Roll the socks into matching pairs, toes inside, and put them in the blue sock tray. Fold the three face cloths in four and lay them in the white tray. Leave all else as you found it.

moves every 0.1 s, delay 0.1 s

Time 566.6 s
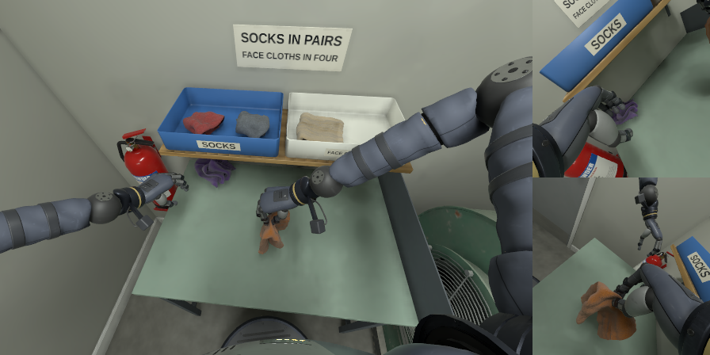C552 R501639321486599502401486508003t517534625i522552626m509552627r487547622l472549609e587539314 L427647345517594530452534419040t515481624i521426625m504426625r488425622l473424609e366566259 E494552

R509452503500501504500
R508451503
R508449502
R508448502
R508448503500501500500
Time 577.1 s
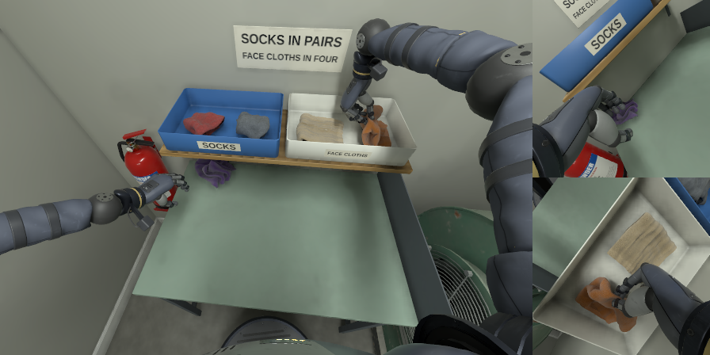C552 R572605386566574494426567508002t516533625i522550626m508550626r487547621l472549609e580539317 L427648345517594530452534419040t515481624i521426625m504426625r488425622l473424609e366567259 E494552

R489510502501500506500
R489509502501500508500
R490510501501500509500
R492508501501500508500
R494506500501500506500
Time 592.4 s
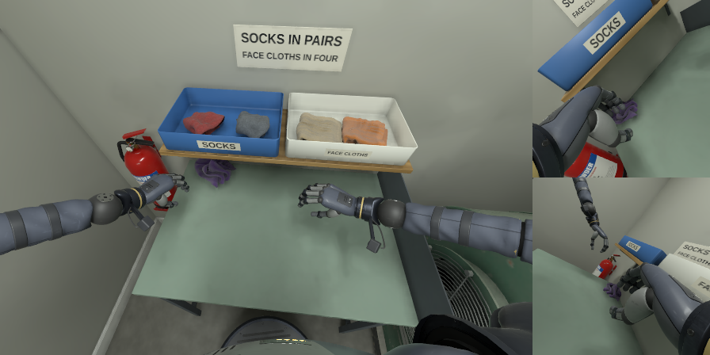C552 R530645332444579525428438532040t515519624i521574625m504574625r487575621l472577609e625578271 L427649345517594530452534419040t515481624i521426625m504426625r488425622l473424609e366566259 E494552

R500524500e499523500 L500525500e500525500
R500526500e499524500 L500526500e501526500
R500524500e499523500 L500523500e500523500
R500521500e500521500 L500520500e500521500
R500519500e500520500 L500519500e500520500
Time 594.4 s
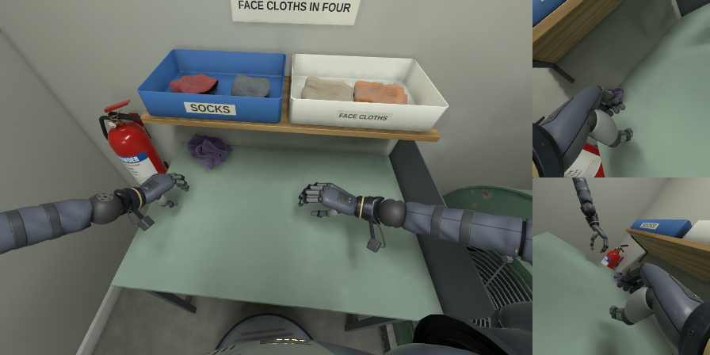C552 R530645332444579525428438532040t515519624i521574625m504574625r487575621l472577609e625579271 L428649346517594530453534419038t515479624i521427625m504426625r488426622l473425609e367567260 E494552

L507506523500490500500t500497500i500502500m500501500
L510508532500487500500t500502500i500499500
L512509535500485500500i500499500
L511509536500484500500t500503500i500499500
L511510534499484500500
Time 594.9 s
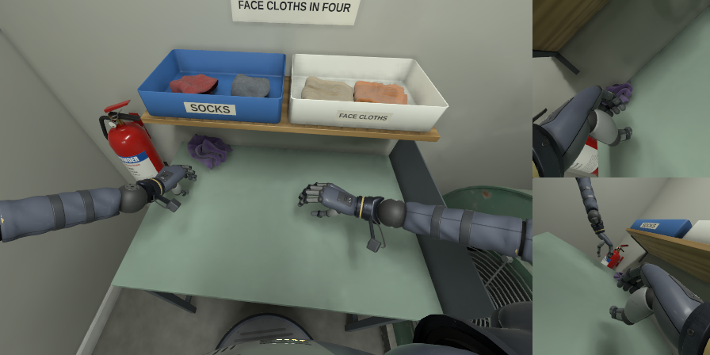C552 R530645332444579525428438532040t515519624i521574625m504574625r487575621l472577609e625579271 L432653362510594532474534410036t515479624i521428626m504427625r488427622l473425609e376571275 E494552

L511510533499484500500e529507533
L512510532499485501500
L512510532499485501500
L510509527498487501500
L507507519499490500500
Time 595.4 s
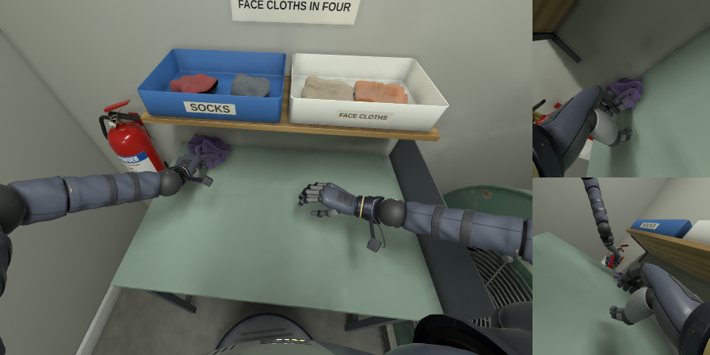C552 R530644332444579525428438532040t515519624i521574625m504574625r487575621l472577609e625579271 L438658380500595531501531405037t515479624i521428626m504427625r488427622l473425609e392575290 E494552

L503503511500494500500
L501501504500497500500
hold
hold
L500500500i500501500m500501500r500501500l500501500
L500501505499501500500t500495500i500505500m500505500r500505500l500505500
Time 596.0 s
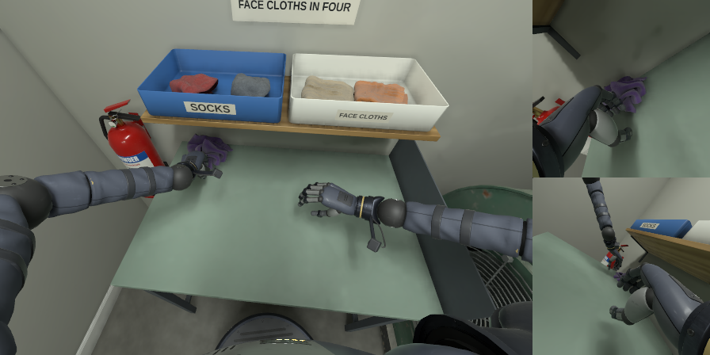C552 R530644332444579525428438532040t515519624i521574625m504574625r487575621l472577609e625579271 L439659382499595531504531405037t515479624i521428626m504427625r488427622l473425609e396576293 E494552

L500501511498501500500l500505500
L500501517497501500500i500506500m500505500r500505500l500505500e515493512
L500502520496502500500t500496500m500504500r500503500
L500503521496502500500t500494499i500504499m500502500
L500505520495501500500t500498500i500501500m500501500
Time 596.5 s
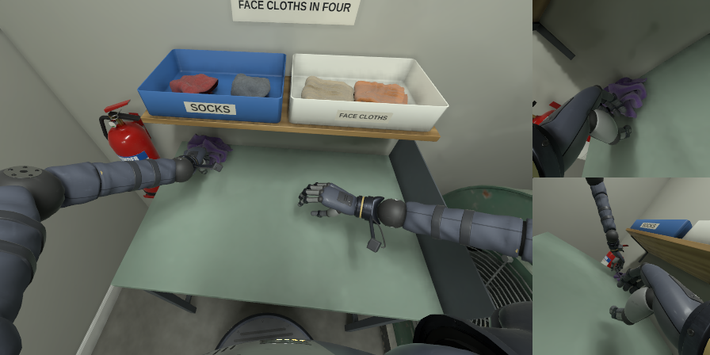C552 R530645332444579525428438532040t515519624i521574625m504574625r487575621l472577609e625579271 L439660389500597526502526403024t515473624i521435626m504434625r488433622l473431609e403574298 E494552

L499507519495502500500t500495499i500503499m500502499
L498510518495502500500t501489497i500506498m500504499
L499514514496501500500t500501500i500499500m499500500e529509508
L500515510497501500500m500499501e525515504
L500515504497500500500e518516500
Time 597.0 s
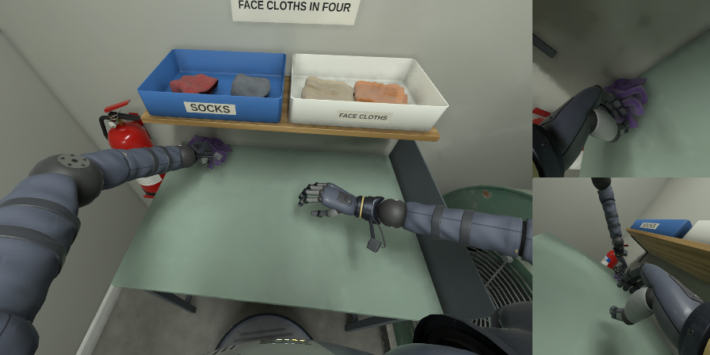C552 R530645332444579525428438532040t515519624i521574625m504574625r487575621l472577609e625579271 L438666398501598517499517402014t516466623i521438624m504436625r488434622l473432609e418577303 E494552

L500511502
L500507500
Lt500501501m500499500
hold
hold
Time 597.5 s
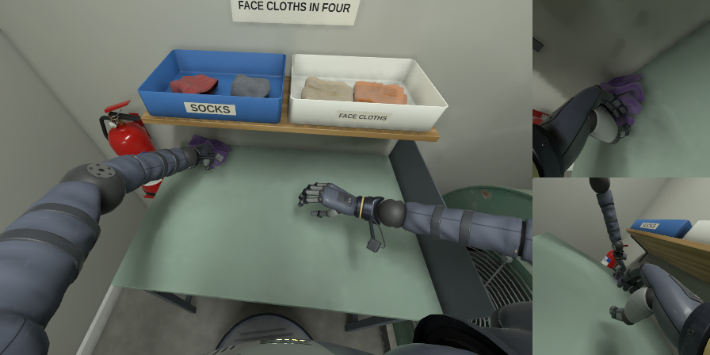C552 R530645332443579525428438532040t515519624i521574625m504574625r487575621l472577609e625579271 L438669399501599516499516401022t515472624i521435625m504435625r488434622l473432609e421581303 E494552

L499502500498500501500i500499501
L499502500497500501500
L499502500496500500500
L500503500494500500500
L500503500494500500500m499499500
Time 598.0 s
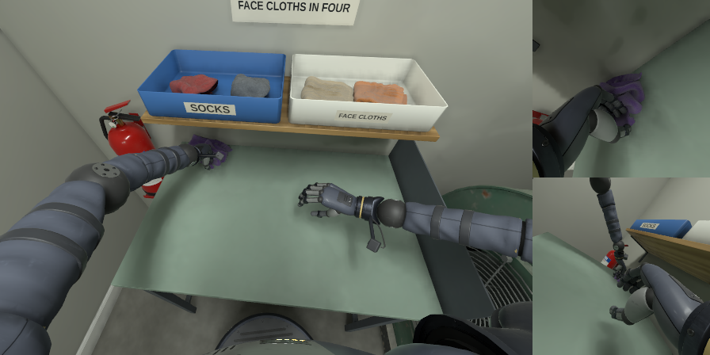C552 R530645332443579525428438532040t515519624i521574625m504574625r487575621l472577609e625579271 L438669399500599511499511401022t515472625i521436626m504435625r488434622l473432609e424582304 E494552

L500503499496500500500i500498500
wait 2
Lm500499501
hold
L500503498
L502504493e490496499
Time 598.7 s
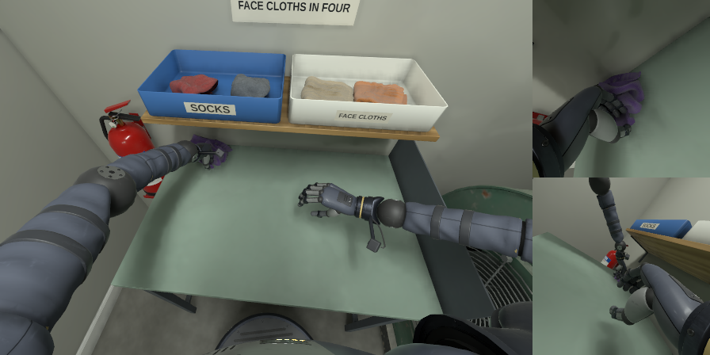C552 R530645332443579525428438532040t515519624i521574625m504574625r487575621l472577609e625579271 L438669399500600508499508400023t515472625i521434625m503434625r488434622l473432609e425583304 E494552

L505504486m501499500e481490499
L509504479498500500500e477489498
R500500500 L512504474e475491495
L513503472499500500500i501501500m500501500
L514503473i501502500
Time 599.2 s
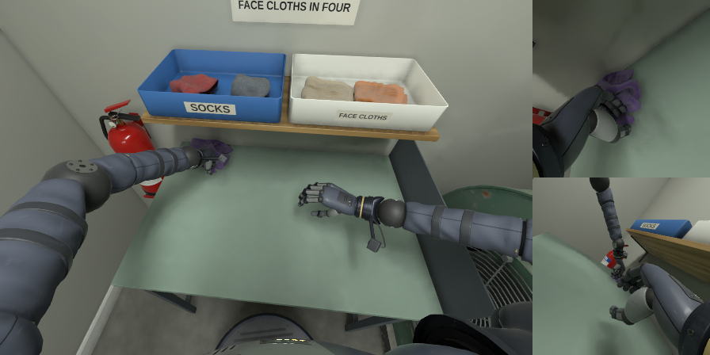C552 R530644332443579525428438532040t515519624i521574625m504574625r487575621l472577609e625579271 L443669390500600507499507400024t515472625i521432626m504433625r488434622l473432609e413577302 E494552

L515504474499501500500m500502500
L516504475
L517503475499501500500i500502500
L517503475499502500500e492500496
L518503476m500501500e494500497
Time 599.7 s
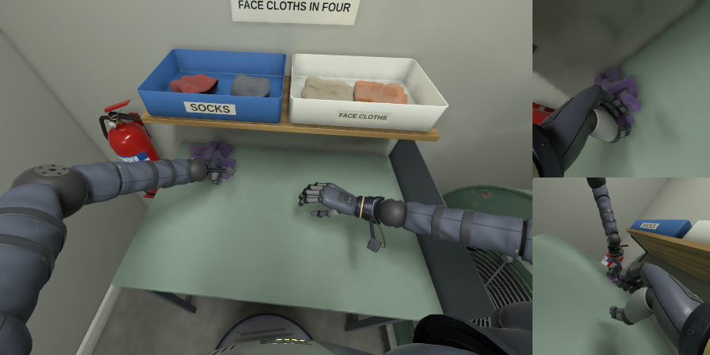C552 R530645332443579525428438532040t515519624i521574625m504574625r487575621l472577609e625579271 L452669376500600508497508400023t515472625i522434626m504435626r488434622l473432609e406577299 E494552

L517503477499501499500i499502499e495501497
L515503481499501499500
L511503487499501500500
L506503493
hold
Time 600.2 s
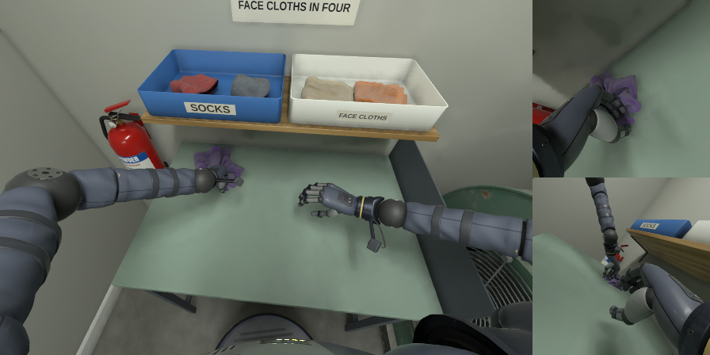C552 R530645332443579525428438532040t515519624i521574625m504574625r487575621l472577609e625579271 L457669370500600508496508400022t515472625i521435625m504435625r488434622l473432609e405578298 E494552

hold
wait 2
L507503494
L514503490499501500500m500499500
L521503484499502500500i501501501
L524503481500502500500
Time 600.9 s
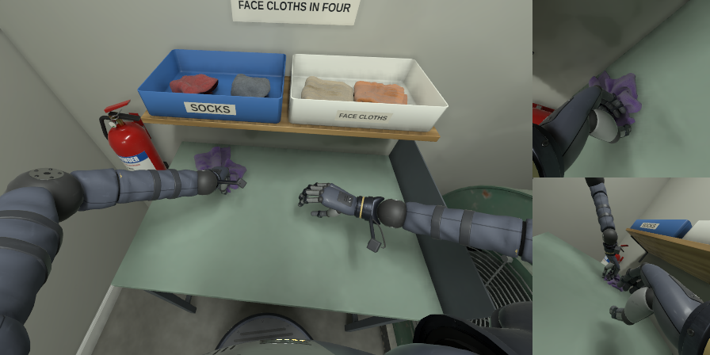C552 R530645332444579525428438532040t515519624i521574625m504574625r487575621l472577609e625579271 L461669367500600507495507400022t515472625i521435625m504435625r488434622l473432609e406579298 E494552

L526502479500502500500
L524503478499502500500e506503502
L522503477499502500500e506503502
L520503476499502500500e504504500
L519503474499503499500i500501499m499499500e503505499
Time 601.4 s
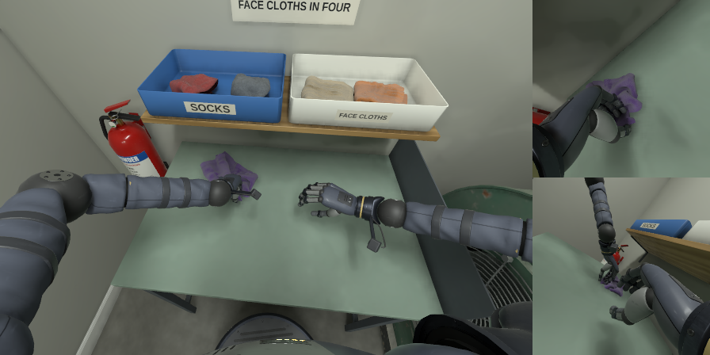C552 R530645332444579525428438532040t515519624i521574625m504574625r487575621l472577609e625579271 L474669356500600508492508401022t515472625i521435626m504435625r488434622l473432609e408581298 E494552

L518503473499504499500
L516503472499505500500
L515502472499506500500
L514502471499507500500i500501500
L512503469499507500500m501500500e498503498
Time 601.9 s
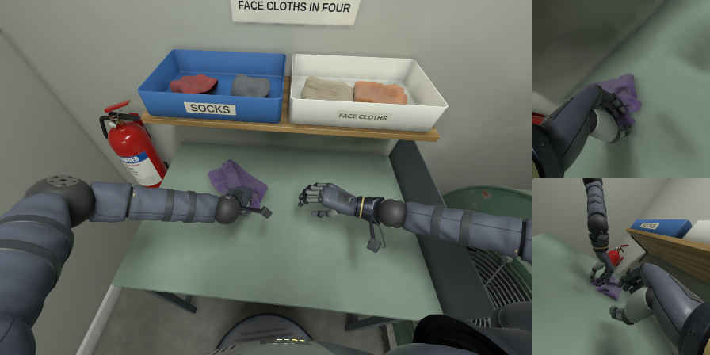C552 R530645332443579525428438532040t515519624i521574625m504574625r487575621l472577609e625579271 L481669343501600507484507402023t515472625i521435625m503434625r488434622l473432609e408583297 E494552

L509502468500507500500e497502498
L506502468500507500500e496503497
L504503469499507500500e494504495
L502502469499507500500e493503495
L500502469499506500500m500500501e492503494
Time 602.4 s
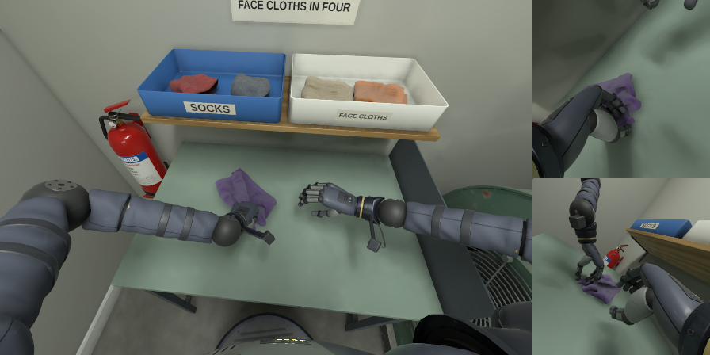C552 R530645332444579525428438532040t515519624i521574625m504574625r487575621l472577609e625579271 L485669328502600507471508405023t515472625i521434625m504435625r488434622l473432609e405584295 E494552

L499502468499506500500e492504494
L499502468499507500500i500502500e492503494
L499502468499507500500e492504493
L498502467499506500500i500503500e493505493
L497502468499506500500i500503499e493505493
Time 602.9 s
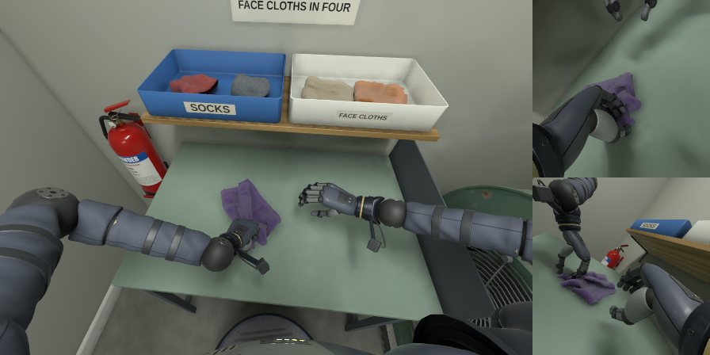C552 R530645332443579525428438532040t515519624i521574625m504574625r487575621l472577609e625579271 L485669312503600507460507409023t515472625i521434626m504435626r488434622l473432609e401586292 E494552

L498502474499505500500e494504494
L498502481499504500500m500499500e495503495
L499502489e498502498
L499502496e499501499
hold
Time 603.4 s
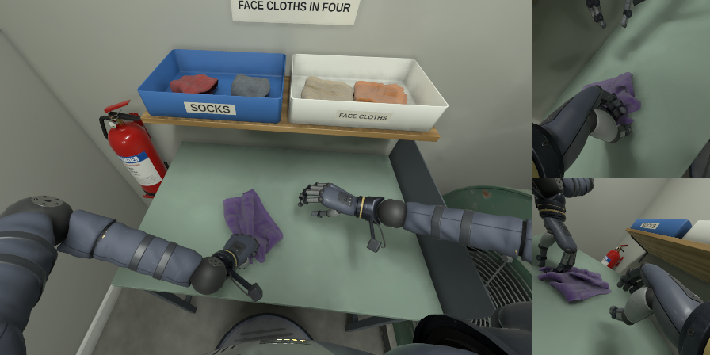C552 R530645332443579525428438532040t515519624i521574625m504574625r487575621l472577609e625579271 L485669302503600506454507412022t515472625i521435625m504435625r488434622l473432609e399588290 E494552

hold
R494502503498502497500t500503500i500497500m500497500r500497500l500497500 L499497499t500504500i499497500m499494500r500496500l500496500
R488503506497505494500t500506499i500496499m500499500 L499493499t500509500i499491500m499488500r500491500l500491500
R481504509496507492500t500503500i500498500m500498500r500497500 L499487500i499490500m500487500
R476505512495509490500t500507499i500496499m500498500 L498482500i500492500m500494500l500495500e496488503
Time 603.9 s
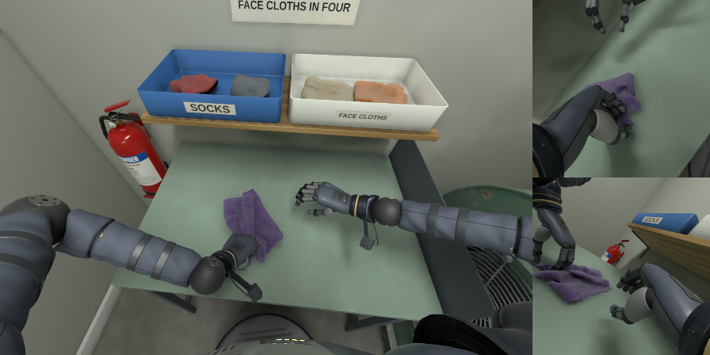C552 R524646335453585524425447540033t515523624i521571625m504573625r487572621l472574609e623581274 L484665302503600506454507412040t515480625i520426625m504423625r488426622l473423609e398586290 E494552

R472506515494510489500t500499500i500501500m500499500 L495480500502502498500i501497500m501500500e491485501
R469507517493510490500t500505499i500497500m500499500 L490481502504505497500i501500500m500503500
R466509520493511490500t500497501i500502501 L481481504506508496500
R463509522493511490500 L472480506506509496500m500501500e460481472
R463510523493511490500 L464481508506509495500e452480459
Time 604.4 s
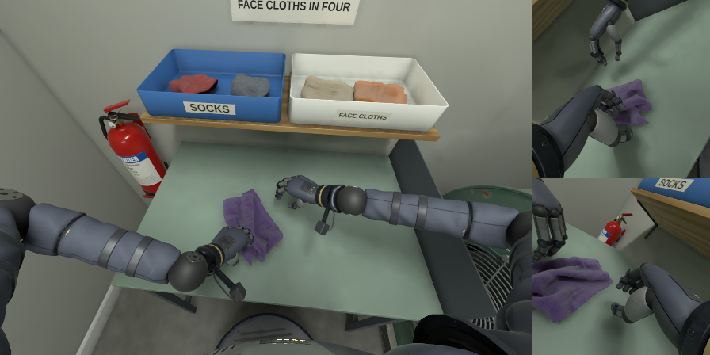C552 R509651343472594520427465558032t515524624i521570626m504571625r487572621l472574609e610589287 L477656304509599513446515417041t515481625i521425625m504425625r488425622l473423609e386577284 E494552

R465509523493511490500 L460482510507509495500e455477455
R469510521493511491500t500499500 L460483511507509495500
R474510520493510492500 L462484511507509495500
R479510518494508493500 L463485511506509494500
R483510515495506495500 L465486511506508493500
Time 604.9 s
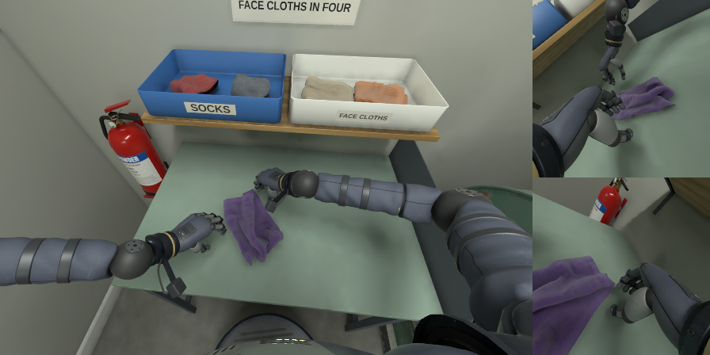C552 R493657355491599510435487575034t515522624i521571626m504571625r487572621l472574609e588595301 L455646310523595523435533432041t515481625i521425625m504425625r488425622l473423609e366566259 E494552

R488509512497504497500 L472490508505506495500
R492507508498503498500 L479493505503504496500
R495505507498502498500 L484494506502504496500
R495505506498502498500 L484495506502504497500
R495505506498502498500 L484495506503503497500
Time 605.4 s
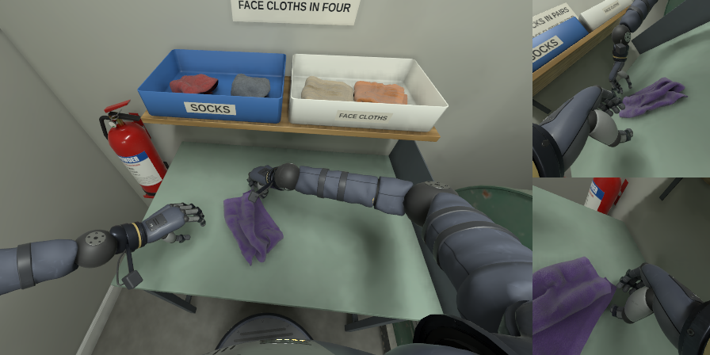C552 R490660359495600506439493579034t515522624i521571626m504571625r487572621l472574609e579596305 L445642314531592526432540439041t515481625i521425625m504425625r488425622l473423609e361568242 E494552

R494505505498502499500 L482495506503503497500
R495505505498502499500 L481496506503503497500
R496506505498502498500 L482495507503503497500
R497506506498503498500 L483494507503503497500
R497506505498503498500 L483494508503503497500
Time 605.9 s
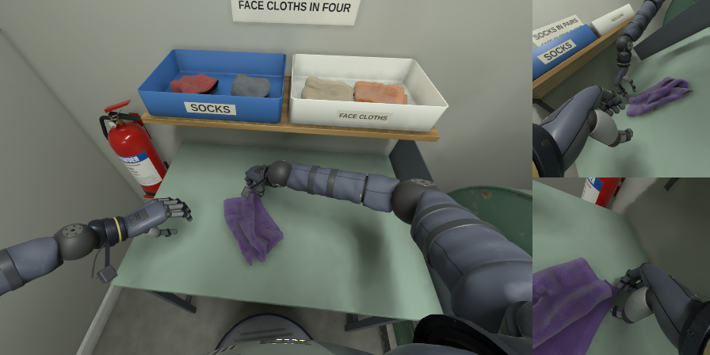C552 R487664362499600501442498582034t515522624i521571626m504571625r487572621l472574609e573596307 L435640317538588529431547446041t515481625i521425625m504425625r488425622l473423609e362573232 E494552

R498505504498502498500 L483495507503503497500
R499503502 L489497504
hold
hold
hold
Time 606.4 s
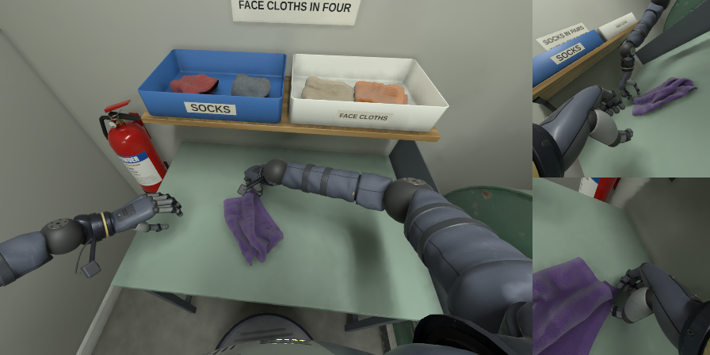C552 R487665362500600500443500582034t515522624i521571626m504571625r487572621l472574609e571596308 L431639319540587530431550448041t515481625i521425625m504425625r488425622l473423609e362574231 E494552

hold
R499501500497498498500
R498502500495496496500e491490508
R497503501493494494500
R496505501491492494500
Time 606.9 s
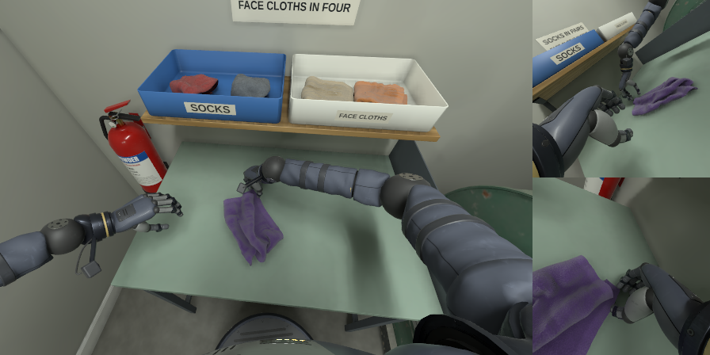C552 R486666362506600494439508579034t515522624i521571626m504571625r487572621l472574609e567593310 L431639319540587530431550448041t515481625i521425625m504425625r488425622l473423609e362574231 E494552

R497508501491493494500
R499509501494497495500
R499506500497505497500
R499502499499512499500
R499502498500515500500
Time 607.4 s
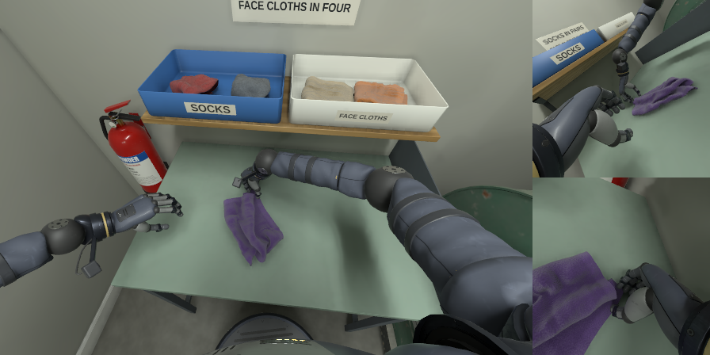C552 R486669362512598484442520579033t515522624i521570625m504571625r487572621l472574609e560592312 L431639319540587530431550448041t515481625i521425625m504425625r488425622l473423609e362574232 E494552

R499502498500516500500
R498502498500516500500i500502500m500501501
R497502498500516500500e494501500
R497502499500516500500
R497501499499516499500i500503500
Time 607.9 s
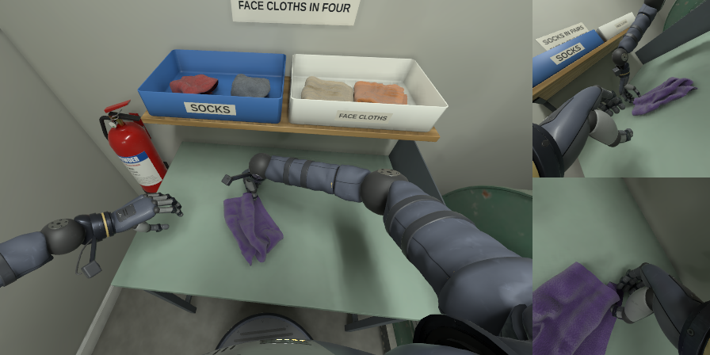C552 R484669362507598481466520592033t515522624i521570625m504571625r487572621l472574609e558594311 L431639319540587530431550448041t515481625i521425625m504425625r488425622l473423609e362574232 E494552

R498502499499517499500i500503500
R498502499500515500500
R499502499502507501500i500503501
R501502499503499501500
R503502499503492501500
